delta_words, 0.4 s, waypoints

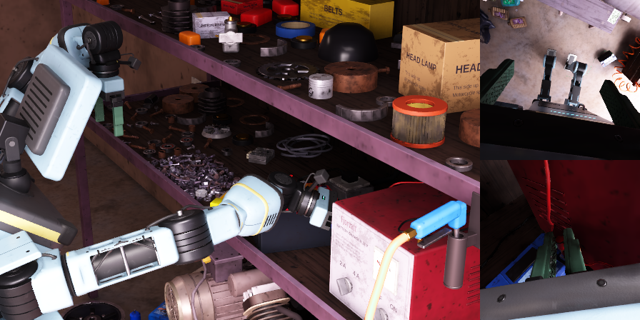R 275 841 1644, 94 33 -13, -14 1 -99, 11. L -319 648 1795, 0 100 -1, 50 -1 -86, 110. Camera 977, 0 38 92, 100 1 0

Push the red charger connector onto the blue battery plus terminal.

R down 10 tipaway 0 close 11 L right 0
